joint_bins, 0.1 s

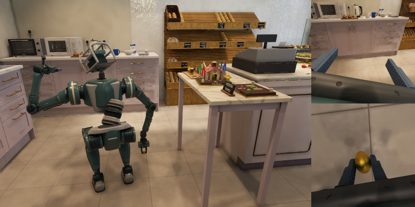R joints 19 44 -107 64 -152 19 84, 137 -355 76, -3 0 -100, -14 -99 0, 33. L joints 30 63 42 129 -89 83 0, 363 352 956, 91 -39 -12, -41 -88 -24, 110. Torso joints 24. Base. Camera -1523 161 1226, 88 -34 -34, -37 -93 -1

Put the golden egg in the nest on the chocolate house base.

142 139 121 143 142 132 115 72 128 128 128 128 128 128 128 255 128 128 128 128
